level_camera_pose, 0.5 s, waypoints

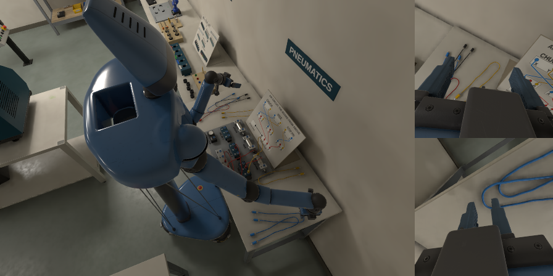R 405 1292 351, 0 100 0, -100 0 -1, 26. L 69 997 1121, 59 64 49, 64 0 -77, 94. Base. Camera 2134, -8 82 57, 100 10 0
R601823338500600500400500499026 L517749530559564549564500423094 B500500500

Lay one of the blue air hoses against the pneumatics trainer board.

R601830338500600500400500499026
